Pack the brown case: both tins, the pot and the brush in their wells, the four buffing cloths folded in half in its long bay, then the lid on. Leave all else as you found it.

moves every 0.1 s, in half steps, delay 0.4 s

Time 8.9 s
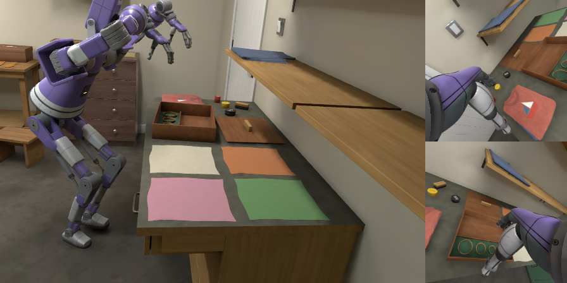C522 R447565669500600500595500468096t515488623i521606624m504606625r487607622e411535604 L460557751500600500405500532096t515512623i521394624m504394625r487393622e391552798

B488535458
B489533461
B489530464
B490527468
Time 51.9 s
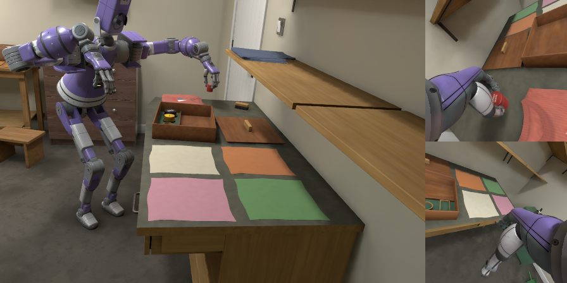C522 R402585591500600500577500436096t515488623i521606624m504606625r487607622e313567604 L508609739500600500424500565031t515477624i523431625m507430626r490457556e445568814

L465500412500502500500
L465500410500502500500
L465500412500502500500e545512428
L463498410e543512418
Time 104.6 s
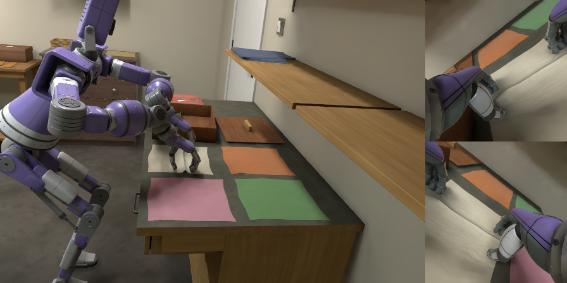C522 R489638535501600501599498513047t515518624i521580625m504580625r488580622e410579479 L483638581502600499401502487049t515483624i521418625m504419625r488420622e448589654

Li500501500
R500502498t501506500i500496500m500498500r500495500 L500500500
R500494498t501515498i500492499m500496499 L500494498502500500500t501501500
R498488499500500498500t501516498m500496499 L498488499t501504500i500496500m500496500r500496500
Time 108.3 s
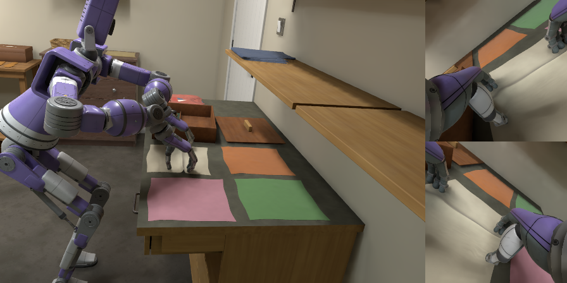C522 R486638534501600500599499513055t514511625i521580626m504582625r488579622e408579478 L480638581501600500401501486069t515496625i521411626m504411626r488410622e448590654

R496510499t501499500i500499500m500498500r500499500 L498506500t499518503i501493501m500501501r500506500
R493510497i500499500 L496504499t498529505i501482502m500493502r500501500
R493508497t501500500 L496508499t499511502i501495501m500501501r500505500
R494508499t501503500i500498500m500499500r500494500 L494508499t499514501i500498500m500498500r500499500
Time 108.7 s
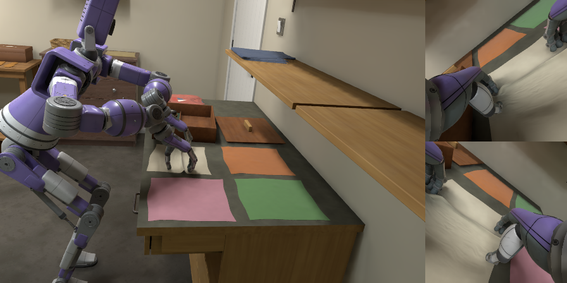C522 R485638534501600500599499513057t514512624i521584625m504584625r488584622e407578478 L479638581501600500401501486016t517460619i520433623m504424623r488417622e448591654

R494510499t501513499i500492500m500496499r500494500 L492508500i500503500m500502500r500501500
Rt502524495i500485498m500492498 L492510500t499513501
R495510497t504534490i499480496m500488497r500496500 L492510500t500507501r500502500
R498508499t503529491i499483496m500489498r500495500 L494510499t500500501i500501500r500505500
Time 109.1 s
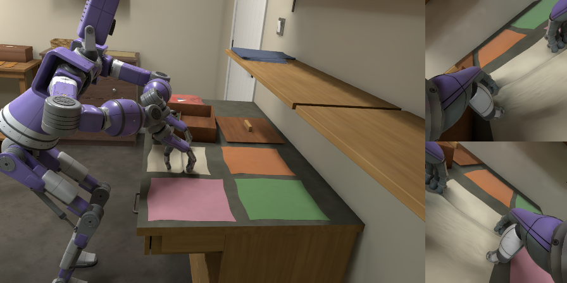C522 R485638534502600500599498513053t515515624i521583625m504583625r488583622e407578478 L479638581502600500401502486044t515478623i521418626m504420625r488420622e448591653

R496506499t501512497i500490499m500492500r500493500 L494510499t501490499i500506499m500502499r500505500
R494504499t499497503i500499501m500497501r500496500 L492510500t502473494i499515498m500508499
R495504497t498485506i501505502m500501502 L494510499t504459485i499524495m500513497r500503500
R495506497t498476507i501511502m500505502r500502500 L498508500t504462484i499521494m500513497r500504500
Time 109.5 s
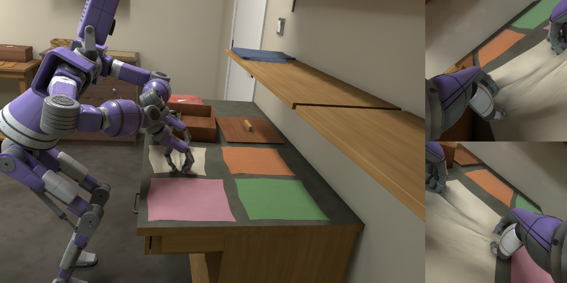C522 R484638534502600500599498513013t517541618i520566623m504573623r488576622e406578478 L478638581502600500401502486047t515483624i521421625m504421625r488421622e448591653

R496506499t499482505i501508502m500501502r500499500 L496506499t502481491i500514496m500510498r500507500
R494508499t499483504i500509502m499503502r500501500 L494504499t501496499i500507498m500504500r500505500
R493508497t499485503i500504501m499501501r500498500 L496506499t499512506i500500501m500498502r500502500
R493510497t499485503i500502501r500499500 L496508499t498525509i500494502m500494503r500498500
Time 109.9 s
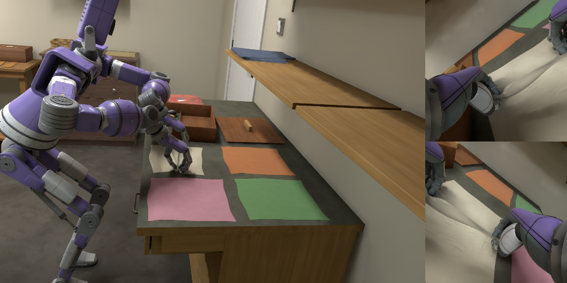C522 R483638534502600500599498513011t516539620i521563623m505569623r488571622e405578477 L477638581502600500401502487002t517452616i520438623m504431623r488426622e448591653

R493512497t499490502i500498500m500499500r500498500 L494508499t498526509m500495503r500499500
R493512497t500498501r500495500 L494508499i501493503
R493510497t501509498i500493498m500496499 L496510499t499510503i501496502m500498502r500503500
R493510497t502521493i499486496m500492497 L494510499t499509503i501498502
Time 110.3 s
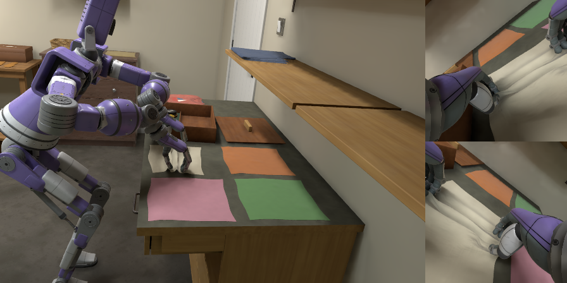C522 R482638534502600500599497513028t516529623i521573626m504571625r488571622e404577477 L476638581503600500401503486002t517453618i520437623m504436623r488431622e448592653

R494510499t504532486i499480493m501489496r500498500 Lt499506502m500500501
R496508499t504532484i499481493m501489496r500498500 L493510497t500501501i500502500m500501500r500506500
R496504499t503522488i500486495m501491498r500497500 Lt501489497i500509497m500505498r500506500
R496506499i500485495r500497500 L491510498t502478492i499516495m500509497
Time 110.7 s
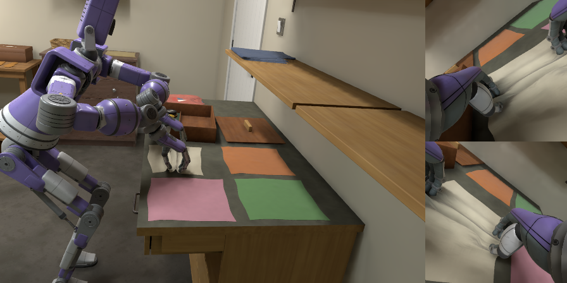C522 R481638534502600500599498513021t516533623i521568625m504569625r488566622e404577477 L475638581503600500401503486020t516468623i521433625m504433625r488432622e448592653

R496508499t503521488i500483494m500492498r500496500 Lt504470486i499519493m500511496
R496508499t502520489r500496500 L496506501t504470484i499517493m501510497r500502500
R494510499t502522488i499481494m500492498 L496506499i499517493m501508497r500502500
R493510497i499481493m500491497r500498500 L496508499t504474485i500519492r500502500
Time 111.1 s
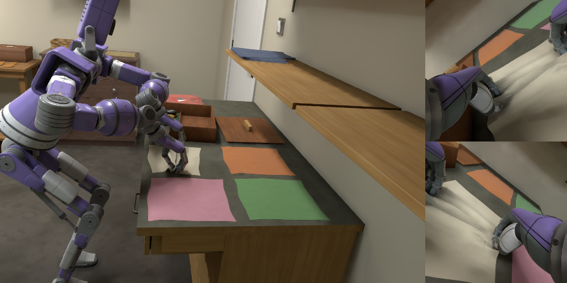C522 R480638534502600500599498513000t517548619i520561623m505561622r488564622e403577477 L474638580503600500401503487013t515465623i521437624m504435624r488438622e448592653

R491510498t503524486i499479492r500498500 L496508501t505474484m500507497r500503500
Rt503526484i500478491m500490496r500498500 L494508501t504473484i500521491m500508497r500503500
R493512497 L494508499i495520492r500503500
R491512498t503527484m501490496r500499500 L493508497t503476485m500508497
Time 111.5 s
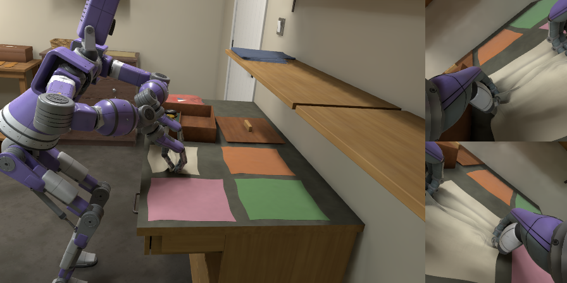C522 R480638534503600501599497513000t517548619i520561624m504560623r488560622e402576476 L474638580503600500401503487000t515454620i519441623m505442623r488440622e448592653

R492510500t502527483i496478491m501490496r500499500 Lt504476485i491516493m500510496r500502500
Rt503525484r500498500 L497510503i494519491r500502500
Ri494478491m500493498 Li495520491
Lm502510496
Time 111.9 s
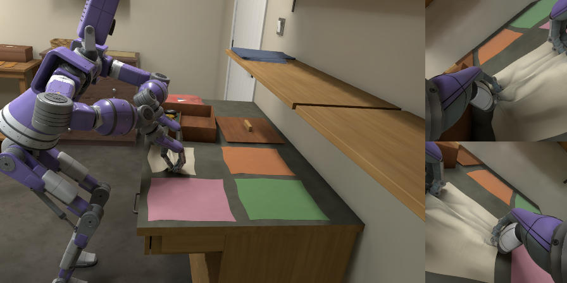C522 R479638533503600500599497513000t520548619i525560624m504557623r488558622e402576476 L473638580503600500401503487000t516449618i527445623m504443623r488444622e448592653

Rt503525484r500499500 Lt508476485i499522490
R498510500t503525484i490483492m501492496r500498500 L499510504
Lr500501500
L500510500m502511496
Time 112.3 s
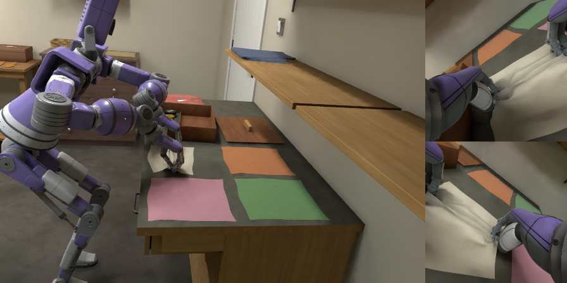C522 R478638533503600501599497513000t517552618i529557624m504554622r488556622e401576476 L472638580503600500401503487000t512449618i520443624m502444623r488446622e448593652

Ri490482492r500499500 Lt506475484
hold
Ri492480491
Ri499477490
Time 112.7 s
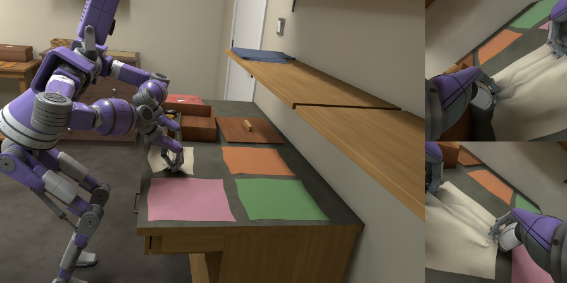C522 R478638533503600501599497513000t518553618i530555623m504554623r488554622e401576476 L472638580503600500401503487000t514449618i524444624m503443624r488446622e448593653

hold
Rt506524484m501489495
Ri498477489
hold
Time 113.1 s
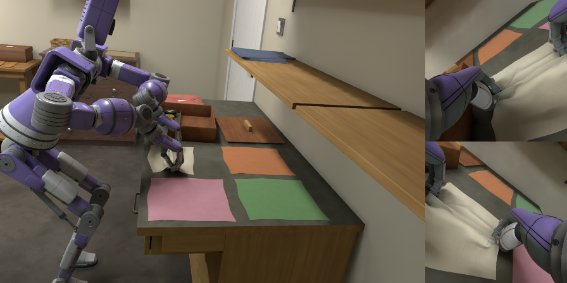C522 R478638534503600501599497513000t514553618i523558624m503556624r488553622e401576476 L472638580503600500401503487000t515449619i524444624m504443624r488447622e448593653

Rt507525484m502489495r500499500
R499506496 L500504500
R499500496 L500498500
R501488498t506525483 L502486500
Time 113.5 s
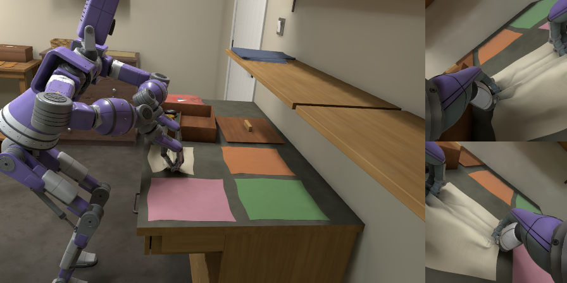C522 R478638534503600501599497513000t514553618i522557625m503556624r488553622e401576476 L472638580503600500401503487000t515449619i524444624m504443624r488447622e448593653

R501474498499502502500 L502472500500502502500i495522490m500512495r500501500
R504464499 L502462501
R504460501499500502500 L505458503500502502500t506474483e508462500
R508456500499500502500 L507456503t507473483i496523489m502512495r500501500e510450506
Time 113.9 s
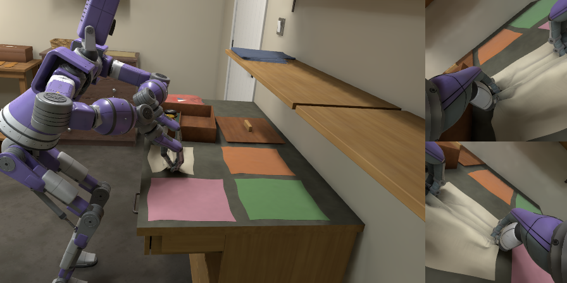C522 R478637533502600501599498513000t514553619i523558625m503556624r488552622e401576476 L472638580502600500401502487000t515449619i524444624m504443624r488447622e448592652

R510456500 L511454502500500502500e509442504
R512458499 L513458503e507440503
R515458501500502502500 L517458502499500502500t507472482i497524488m501513494r500501500e504450507
R516460500 L519458504
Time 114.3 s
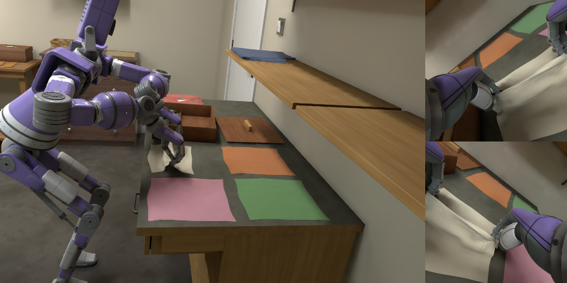C522 R479630534501600500599500513000t514553619i523558625m503556624r488552622e401575476 L473629580501600501401501488000t514449619i523444625m503444624r488448622e449588653

R521460501 L519458504
R521460501 L520462506
R521458501498500500500 L522460505500502500500
R519462502 L522462505
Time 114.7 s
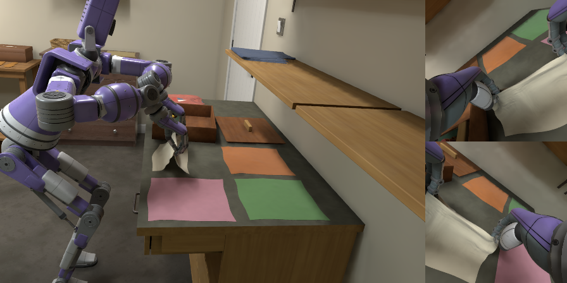C522 R481620534499600500599501512000t514553619i523558625m503556624r488552622e403574477 L476620580500600500401500488000t513449619i522444625m503444625r488449622e450576653

R521462503498502500500 L522460507
R522462505 L523462509
R523460509 L523462511
R521464511 L522464513
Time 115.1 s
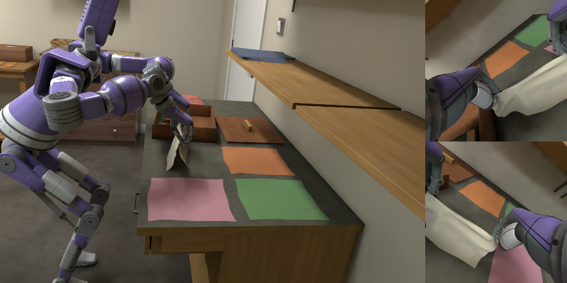C522 R485611534499600500599501512000t514553619i523558625m503556624r488552622e408574478 L480611581499600500401499489000t513449620i522444625m502444625r488449622e450571654

R522466513 L522464515e497476507
R519470512500502500500 L522468515e496476511
R517476510 L520474514500502500500
R514482509 L513482511
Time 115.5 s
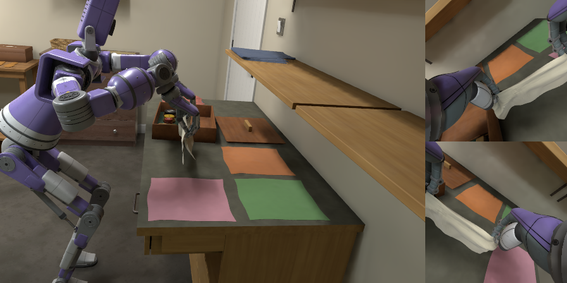C522 R490603536499600499599501511000t514553619i523558625m503556624r488552622e415574481 L485603583499600500401499489000t513449620i522444625m502444625r488449622e450567654

R510488506 L508490508
L505496505
R502500500 L502498501
R502500500
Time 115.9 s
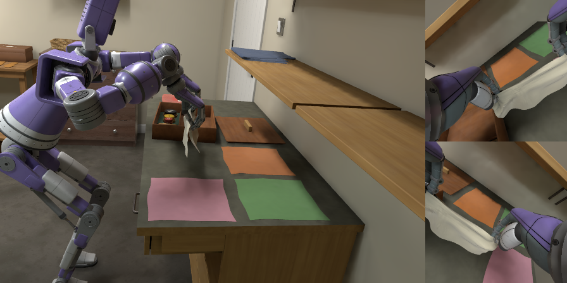C522 R494597539499600500599502510000t514553619i523558625m503556624r488552622e421574484 L489597585499600500400499490000t513449620i522444625m502444625r488449622e450563656

hold
hold
hold
hold
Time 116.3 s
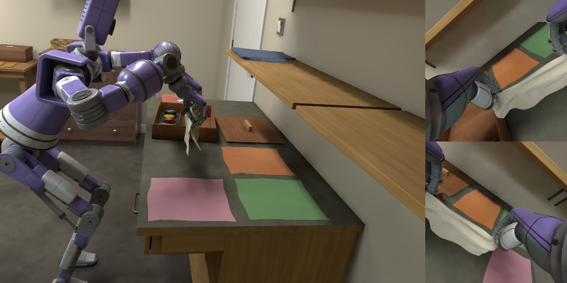C522 R495596539499600499599501510000t514553619i523558625m503556624r488552622e423574485 L490596586499600500400499490000t513449620i522444625m502444625r488449622e449562657

hold
hold
hold
hold
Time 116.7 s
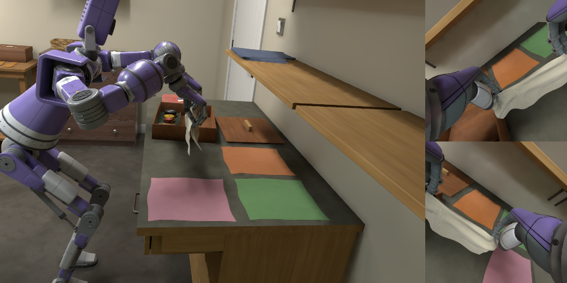C522 R495596539499600499599501510000t514553619i523558625m503556624r488552622e423574485 L490596586499600500400499490000t513449620i522444625m502444625r488449622e449562657

hold
hold
hold
R504498509 L505498511
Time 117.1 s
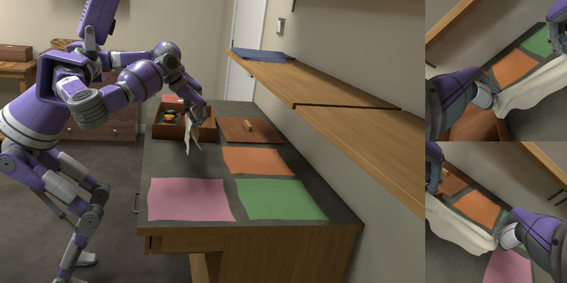C522 R495596539499600499599501510000t514553619i523558625m503556624r488552622e423574485 L490596586499600500400499490000t513449620i522444625m502444625r488449622e449562657

R507494521 L509496522
R513490536 L515492538
R517488547500500498500e539492528 L518488551
R520486559 L521486563
R522482567500502498500 L524484568
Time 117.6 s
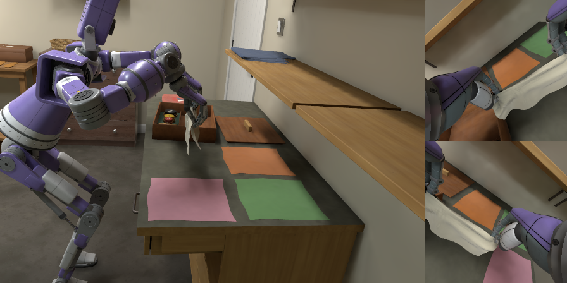C522 R495595541499600499599501510000t514553619i523558625m503556624r488552622e424574486 L490595587499600500400499490000t513449620i522444625m502444625r488449622e449562657

R523484571 L525484574
R521486573 L524486577
R519490574 L522490575501502498500e479500558
R520494576501502498500e544490556 L520494577e476498557
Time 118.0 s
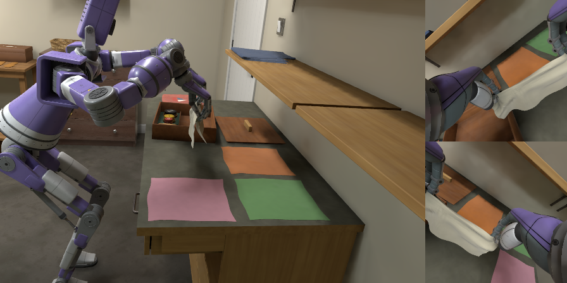C522 R499593552499600499599501510000t514553619i523558625m503556624r488552622e432573491 L494592599499600500400499490000t513449620i522444625m502444625r488449622e448562665

R516498576 L518496578
R514496577 L516498578500500500500
R512502577500502500500 L514502579
R511502575 L514500577500502500500
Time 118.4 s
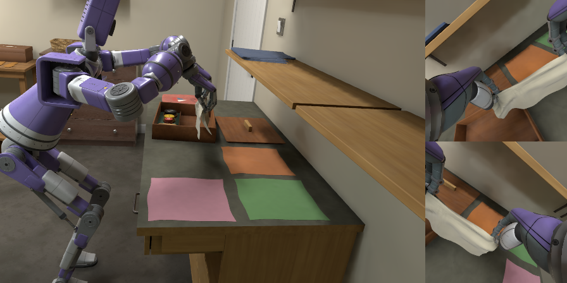C522 R504590567500600499600500509000t514553619i523558625m503556624r488552622e444572503 L499590614500600500400500491000t513449620i522444625m502444625r488449622e444562677

R511502575500502500500 L514500577
R509502576 L512500577500502500500e471504542
R509502576500502500500 L512500577e467500543
R509500576 L512500579
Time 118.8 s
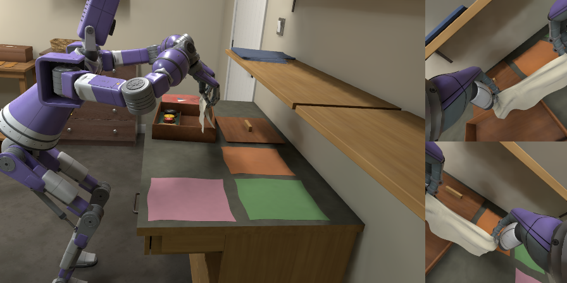C522 R507589584500600500600500508000t514553619i523558625m503556624r488552622e452570516 L503589631500600500400500492000t513449620i522444625m502444625r488449622e439564688

R509502576e513486567 L512500577500502500500
R512502577500502498500 L514500579
R515506574 L516504576
R516516570 L517514572
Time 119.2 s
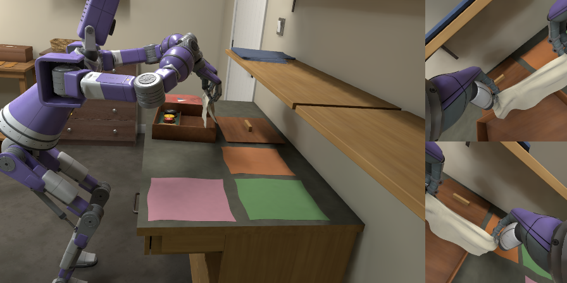C522 R509589600500600500600500507000t514553619i523558625m503556624r488552622e458568531 L506589647500600500400500493000t513449620i522444625m502444625r488449622e433565697

R517536556500500500500 L516534558
R513556538 L513552540
R508560519 L509558521
R503554505 L503552505
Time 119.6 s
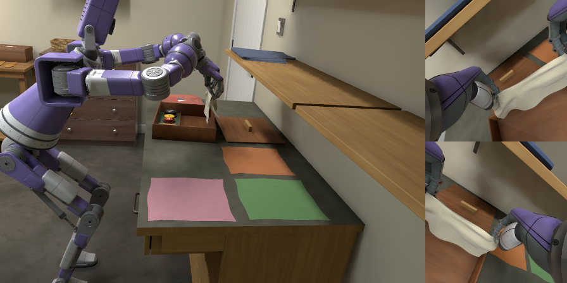C522 R511590616500600500600500506000t514553619i523558625m503556624r488552622e460566546 L509590663500600500400500494000t513449620i522444625m502444625r488449622e427566703

R501538498 L500536500
R501528496e500512490 L498524499
R501514498e501502494 L500512500
hold
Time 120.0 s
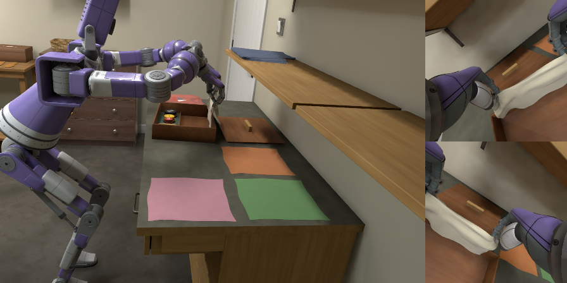C522 R514600624500600500600500506000t514553619i523558625m503556624r488552622e461570554 L511601671500600500400500494000t513449620i522444625m502444625r488449622e424571706

hold
hold
hold
hold
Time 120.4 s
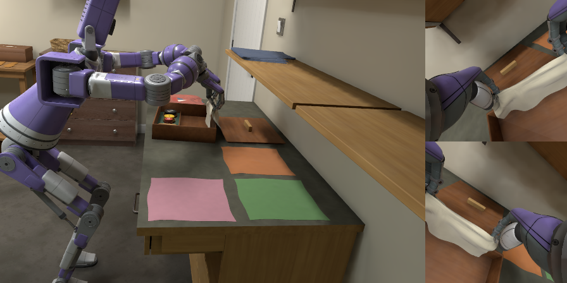C522 R514605624500600500600500506000t514553619i523558625m503556624r488552622e461573553 L511605671500600500400500494000t513449620i522444625m502444625r488449622e423574707

hold
hold
hold
hold
hold
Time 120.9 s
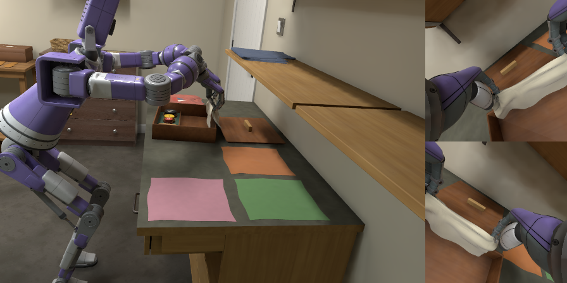C522 R514605624501600500600499506000t514553619i523558625m503556624r488552622e461573553 L511605671500600500400500494000t513449620i522444625m502444625r488449622e423574707

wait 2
R495504497 L494502499
R489506496 L487504499
R483508496 L481506498e486496511
R477510497 L477508497
R470516497 L471512499
R468518495 L469518499
R468520495500500498500 L467518498500500498500
R469522497499500496500 L467518498499500496500
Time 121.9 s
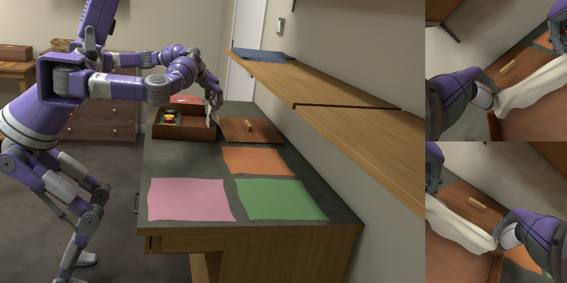C522 R512606624501600500600499506000t514553619i523558625m503556624r488552622e461574552 L509606671500600500400500494000t513449620i522444625m502444625r488449622e422574708

R469524497501500494500 L469520497501500494500
R469524497501500494500 L469524497500500492500
R470524497501500494500 L469524497500500492500
R470524497501500494500e499508486 L471524499501500494500
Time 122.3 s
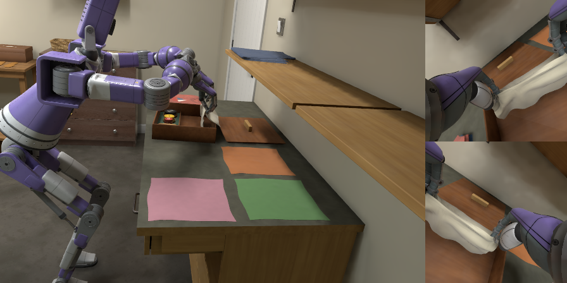C522 R505609623501600500600499506000t514553619i523558625m503556624r488552622e461576549 L502609670501600500400501494000t513449620i522444625m502444625r488449622e417575712

R472526496501500494500e498512492 L471526499501500494500
R474524496499502494500e498512492 L471524499501500494500
R472528496499502494500 L471526499499500494500
R473528498501500494500 L473528498499500494500
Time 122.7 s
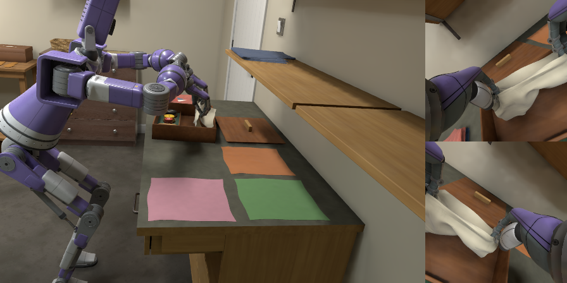C522 R499614623506600501600494506000t514553619i523558625m503556624r488552622e460580547 L496614670506600501400506494000t513449620i522444625m502444625r488449622e410578716

R475528498501500494500 L475528498501500496500
R475530498 L475528498501500496500
R477530497499500496500 L475528500499500494500
R477528497499500496500 L475530500499500496500
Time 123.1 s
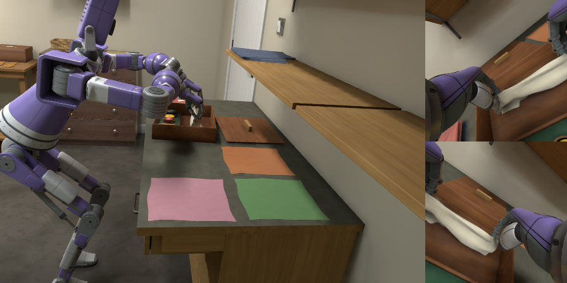C522 R493620622511599501599488505000t514553619i523558625m503556624r488552622e460583545 L490619669511599501401511494000t513449620i522444625m502444625r488449622e404580719

R479526497499500496500 L479526499499500496500
R485522497 L483520498
R491514498500500498500 L487514499
R494510499 L492510500502498500500
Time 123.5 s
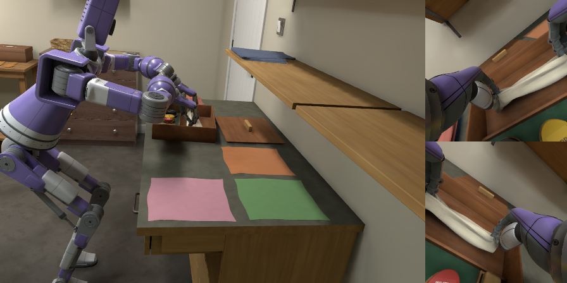C522 R488626622515599501599485505000t514553619i523558625m503556624r488552622e459587544 L485625669515599501401515495000t513449620i522444625m502444625r488449622e399582721

hold
L500502500500500500500
hold
hold
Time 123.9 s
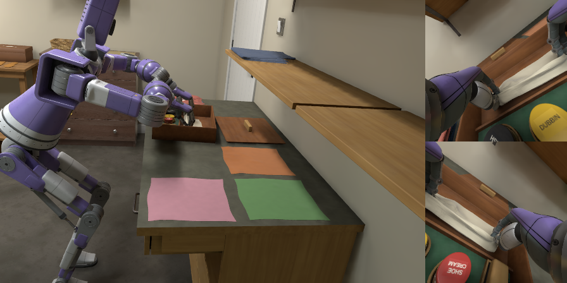C522 R484630622518598501598482506000t514553619i523558625m503556624r488552622e458590544 L481630669517599501402517495000t513449620i522444625m502444625r488449622e396583722

Lt507473482
Rt504514492i497484493m502494497r500504500 Lt505483490i498516492m502507496r500496500
Rt502492502i498498498m501503500r500509500 Lt503506501i498501498m502497499r500489500
Rt501475505i498508500m501510501r500510500 Lt502523504i498490500m501490500r500483501
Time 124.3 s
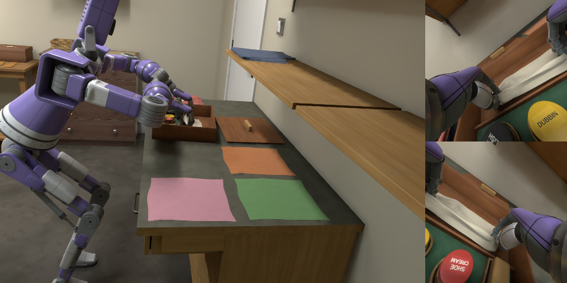C522 R484631622518598501598482506000t514553619i523558625m503556624r488552622e458591544 L481631669517599502402517495000t513449620i522444625m502444625r488449622e396584722

Rt501471506i498510500m501511501r500509500 Lt502527505i498489500m502489500r500488500
R500500500t501474504i499509501m501509501r500508500 Lt502526505i499490501m501491501r500493500
Rt500490501i500504500m500503500 Lt500510502i500496501m501497501r500498499
Rt500498500 Lt499503501
Rt499499500i500499500 Li500501500m500501500
